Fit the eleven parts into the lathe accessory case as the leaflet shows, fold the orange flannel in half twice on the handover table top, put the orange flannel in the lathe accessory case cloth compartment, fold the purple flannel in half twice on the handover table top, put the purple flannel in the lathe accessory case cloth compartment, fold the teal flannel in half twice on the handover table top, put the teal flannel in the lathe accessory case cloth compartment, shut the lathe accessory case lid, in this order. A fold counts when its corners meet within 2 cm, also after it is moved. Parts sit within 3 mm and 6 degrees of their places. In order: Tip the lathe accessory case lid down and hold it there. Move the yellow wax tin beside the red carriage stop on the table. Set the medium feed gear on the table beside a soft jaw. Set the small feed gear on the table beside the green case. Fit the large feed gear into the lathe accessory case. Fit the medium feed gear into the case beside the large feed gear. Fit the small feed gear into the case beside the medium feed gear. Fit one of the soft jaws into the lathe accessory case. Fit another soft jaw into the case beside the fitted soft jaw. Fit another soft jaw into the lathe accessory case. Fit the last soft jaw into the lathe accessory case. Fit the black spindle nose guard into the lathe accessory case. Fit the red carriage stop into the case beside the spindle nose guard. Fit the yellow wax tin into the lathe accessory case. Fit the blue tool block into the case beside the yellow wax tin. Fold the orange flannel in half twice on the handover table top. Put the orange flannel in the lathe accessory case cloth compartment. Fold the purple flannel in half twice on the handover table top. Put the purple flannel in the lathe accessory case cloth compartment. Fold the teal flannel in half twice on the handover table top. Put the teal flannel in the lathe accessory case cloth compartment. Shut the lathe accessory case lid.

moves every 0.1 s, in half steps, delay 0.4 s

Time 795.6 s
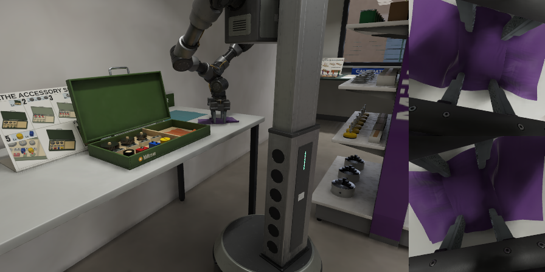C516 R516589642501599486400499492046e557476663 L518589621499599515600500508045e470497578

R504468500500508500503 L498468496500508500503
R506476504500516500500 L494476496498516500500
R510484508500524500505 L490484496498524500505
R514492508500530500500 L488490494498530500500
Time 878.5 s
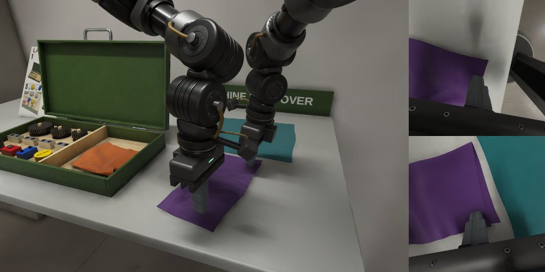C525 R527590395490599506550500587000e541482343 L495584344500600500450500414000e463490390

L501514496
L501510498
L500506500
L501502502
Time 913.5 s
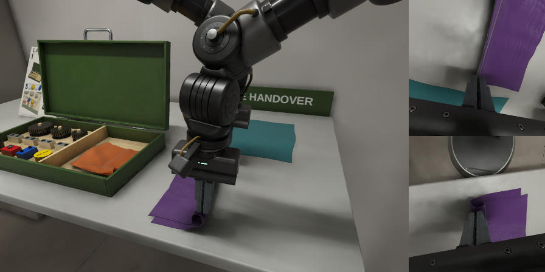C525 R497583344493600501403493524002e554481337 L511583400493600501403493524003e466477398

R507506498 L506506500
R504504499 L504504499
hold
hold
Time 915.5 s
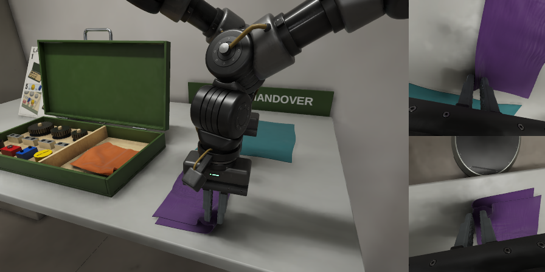C525 R501587342495600501403494524013e557485332 L516587399495600502403495524013e471481387

Le487514501
hold
Le483516508
hold
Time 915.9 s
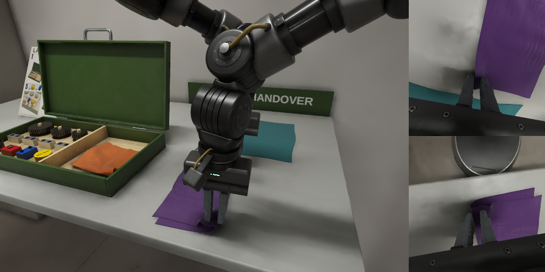C525 R502587342495600501403494524013e558485332 L516587399495600501403495524013e470484386

Le477522508
Le474524509
Le471528506
Le474528503
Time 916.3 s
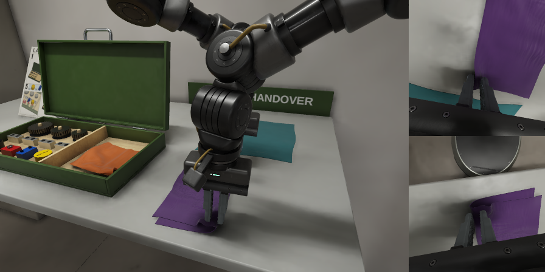C525 R502587342495600501403494524013e557485332 L516587399495600502403494524013e468487386

Le473530499
Le472534496
Le472534490
R502500499501500498513 L502502499501500498513e477530487
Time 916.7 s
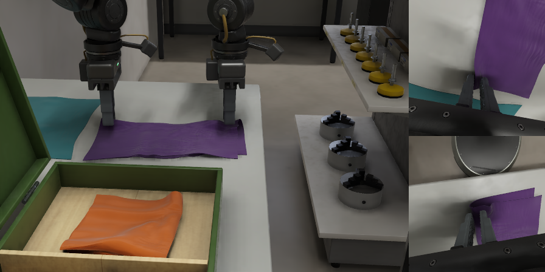C526 R510603477500600494504494400013e505501533 L451603474500600494504494400013e478507428

R500502507 L500502507504500500500e514520490
R500502512504500500500 L500502512e508512495
R499502513 L499502513504500500500e504504500
R499502513504500500500 L499502516504500500500
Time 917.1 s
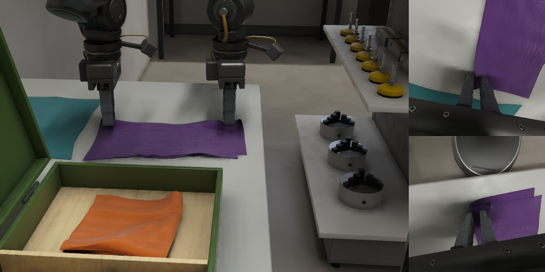C526 R510603477500600495504495400013e504501533 L451603474500600495504495400013e480514423

R499502516 L499502516
R501502517503500499500 L500502519502500501500
R499502521 L502502520503500499500
R499500521503500499500 L499500521
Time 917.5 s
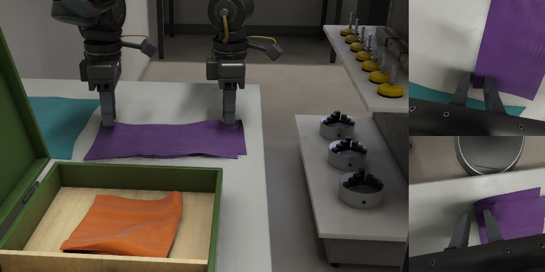C526 R510603479500600497504497400026e504500533 L451603477500600498504498400026e482517422

R499498521 L499498521502500501500
R499492516 L501492517
R500484512 L501484510
R500474504 L499474506
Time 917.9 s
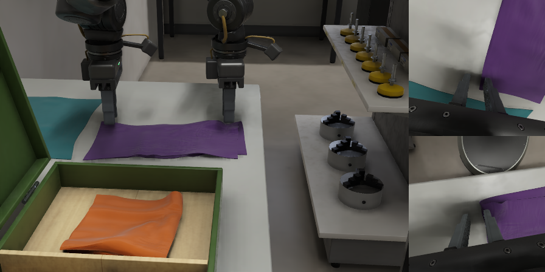C526 R510604483500600499504499400026e505500535 L451604480500600499504499400026e482515425

R501470503 L498470503
R501474491502496501514 L501470494
R502484471502486501500 L507476478501500498500
R505492451500478500529 L509480463501500498503
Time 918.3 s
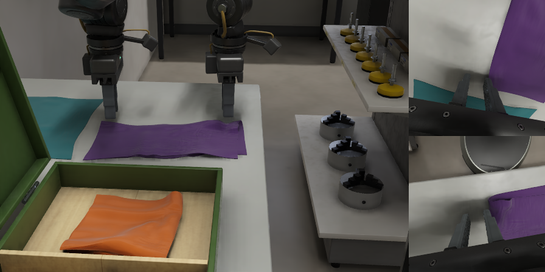C526 R510601486500600499504499400026e505498538 L451601483500600500504500400026e483513428

R506496442500476500500 L509484456
R507496440500476500529 L509482456
R506496442500476500500 L509484456
R506496449500478500516 L510484461
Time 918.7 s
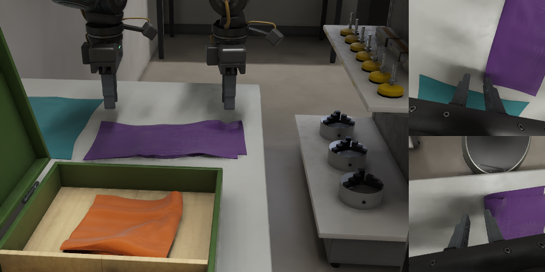C526 R510597482500600500510500401035e503495536 L452596481500600500504500400026e482514424

R504496455500480500500e485496448 L507486469e518524486
R504498460500482500500 L506484483502502501500e557542503
R503498469500486500500 L507490478500500500500e575548512
R503498483 L507498478e551532509
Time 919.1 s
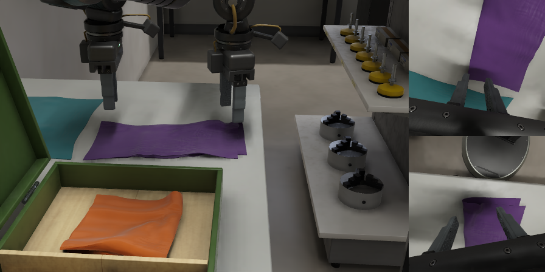C526 R511596471500600500527500404078e499497525 L453592472500600501504501400029e482520416

Le520510503
hold
hold
hold
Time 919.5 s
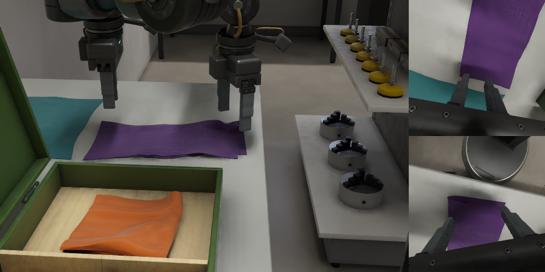C526 R512596464500600500537500407085e497496515 L454590468500600502504502400029e492528415

hold
hold
hold
L502500501
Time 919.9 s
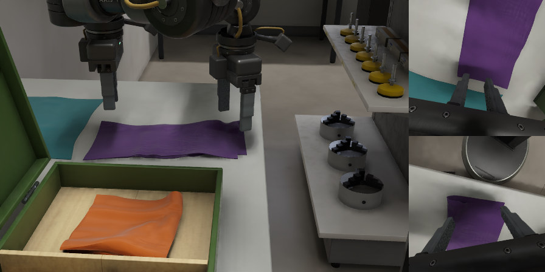C526 R512596463500600500538500407085e497496515 L455590467500600501504501400029e494529415

hold
hold
hold
R505508496500506500500
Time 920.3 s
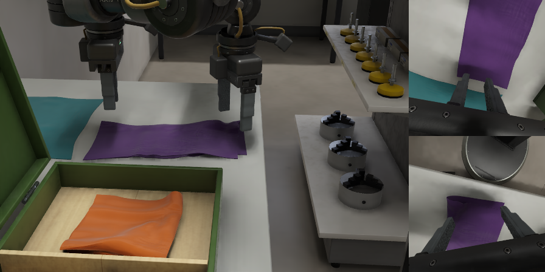C526 R512596463500600500538500407085e497496515 L455590467500600501504501400029e494529415

R510516492500514500500
R513522491500518500500
R513522491500518500497
R511522490502518501497
R511520490502518501500
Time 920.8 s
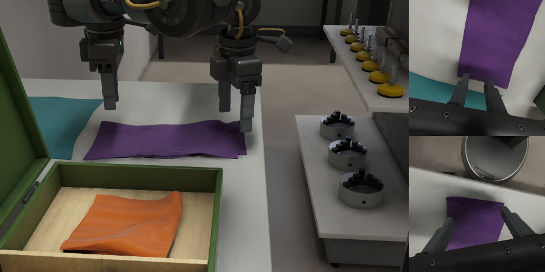C526 R513597463500600500535500406085e497497515 L455590467500600501504501400029e494529416

R509516494
R504514498500504500500
R500514500
R499514502
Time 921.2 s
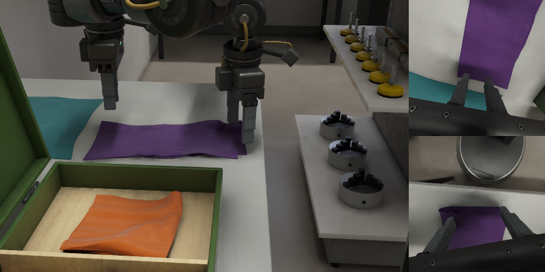C526 R515601461500600501523501403082e500502513 L455590467500600501504501400029e494529416

R500512500
R502510501e510514504
R502508501e508512505
R502504501500500500505e507508504
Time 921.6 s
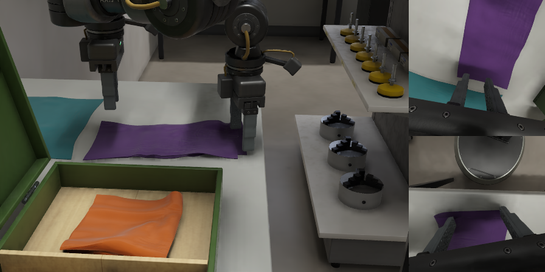C526 R516604460500600501519501402082e501504512 L455590467500600501504501400029e494529416

R499504502500502500500
R501502503498504499509
R500502504
R501504506500504500504
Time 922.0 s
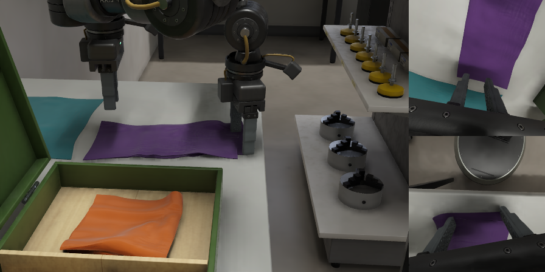C526 R516606460499600501519501402082e503506512 L455590467500600501504501400029e494529416

R501504506
R501502506500502500504 L500498500
R500502507498502499500
R500502507498504499500
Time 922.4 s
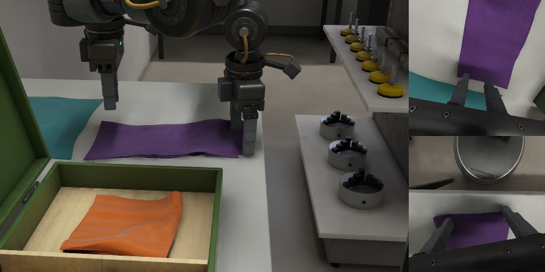C526 R516606461500600501518501402095e503507513 L455590467500600501504501400029e494529415

hold
hold
R502502501500500500500
hold
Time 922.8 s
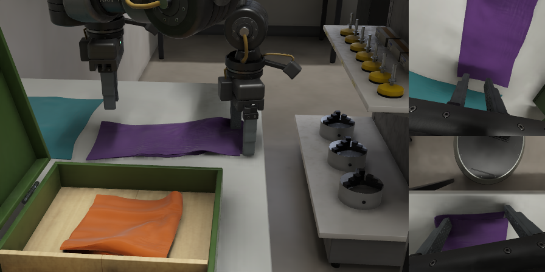C526 R516606462500600501516501401099e503507514 L455590467500600501504501400029e494529416

hold
hold
hold
hold
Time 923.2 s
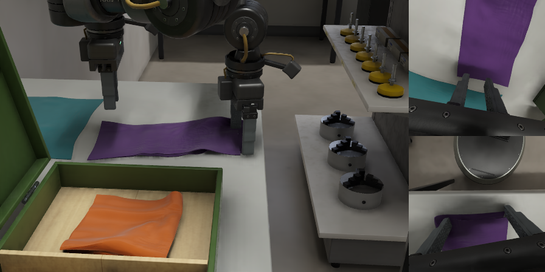C526 R516606462500600501515501401099e503507515 L455590467500600501504501400029e494529416

hold
L499500502
L495496504499498502500
L489490510501494506500
L483480520505488508500e488494500
L476472527508484510500e479488499
L470464536510480514500e471484498
L471460543514474516500e470482495
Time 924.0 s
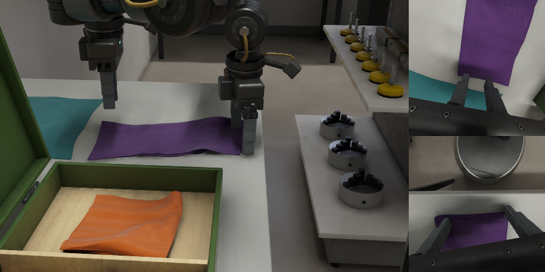C526 R516606462499600501515501401099e503507515 L454589467499600500505500400029e494529416

R500502500 L470454547517472515500e465478495
L475452551520470513500e462474493
L480450554523470512500e458472492
L489452552524468510500e456468491
